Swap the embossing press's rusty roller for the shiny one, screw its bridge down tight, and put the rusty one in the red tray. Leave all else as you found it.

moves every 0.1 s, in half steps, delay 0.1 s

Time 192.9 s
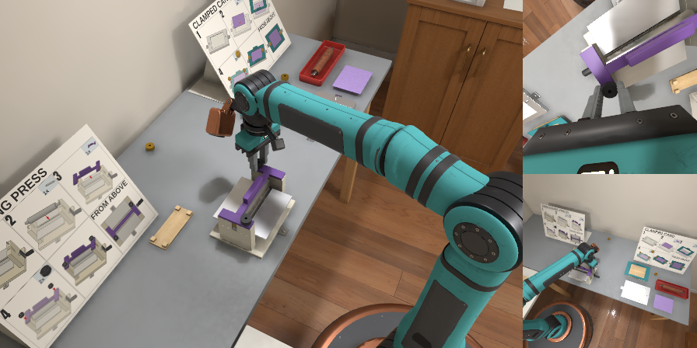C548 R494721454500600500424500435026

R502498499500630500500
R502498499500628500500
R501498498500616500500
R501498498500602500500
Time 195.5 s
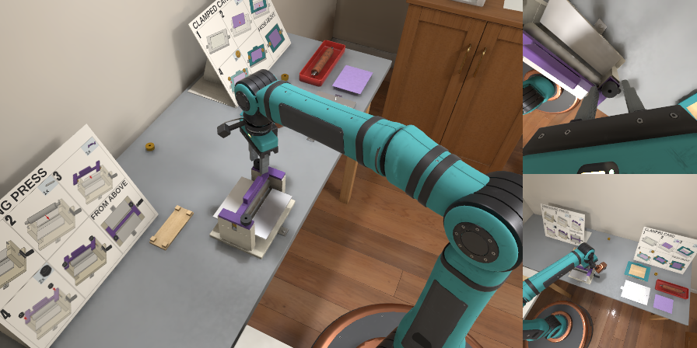C548 R495721454500600500452500588042

R508428494525460501508
R511432493533446502500
R511440493539438503508
R511446493541434504500
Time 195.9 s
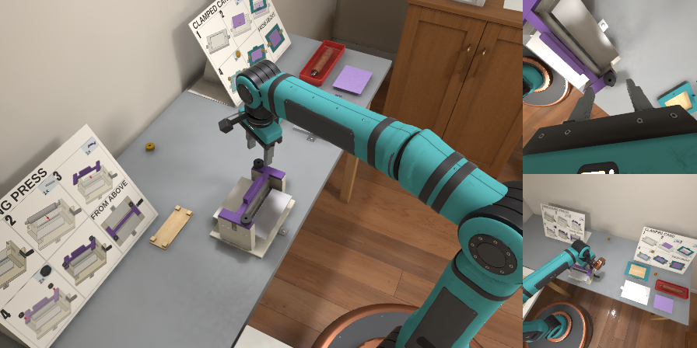C548 R495710453498599511437490577057

R509446492543434505508
R509446492543434503500
R507446492543434503507
R507446490541434504500
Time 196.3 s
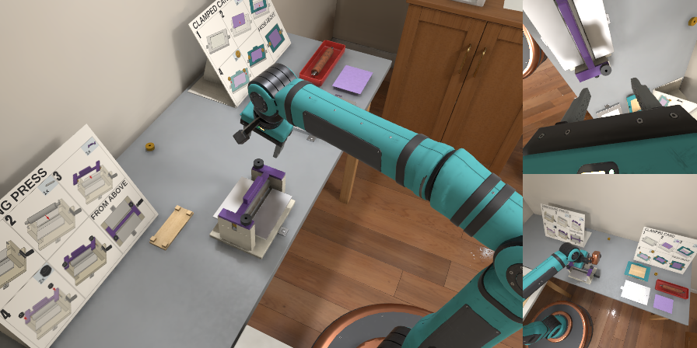C548 R497701452487594531414474543073

R507446490541434504507
R507448490539438503500
R505454489536444505503
R505462491530454503500
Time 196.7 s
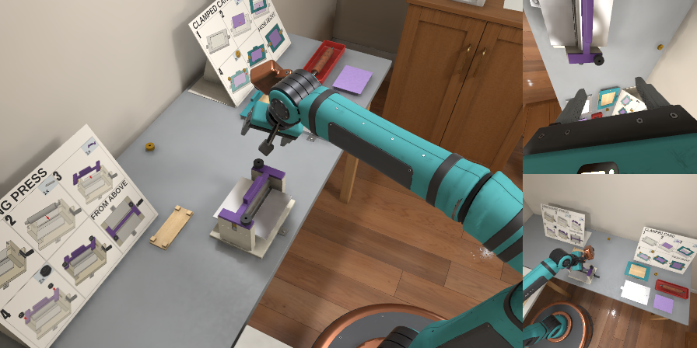C548 R498693451471585544405467501087

R503470490522466503500
R502482494512480502500
hold
hold
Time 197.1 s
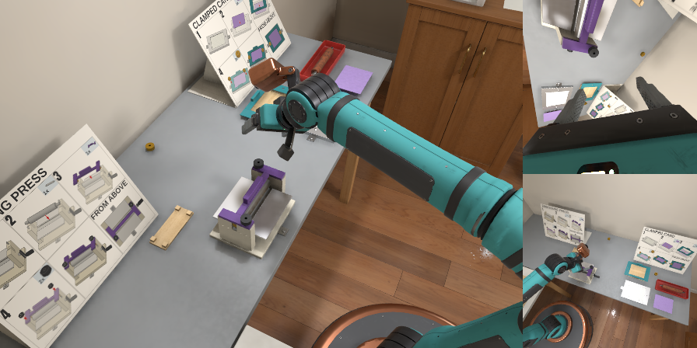C548 R498687449460578548409468475090

hold
R502498499
hold
hold
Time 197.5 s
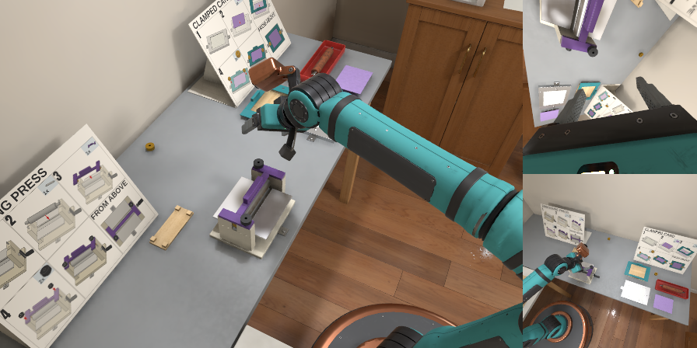C548 R498687449459577548409468474090

hold
hold
hold
hold
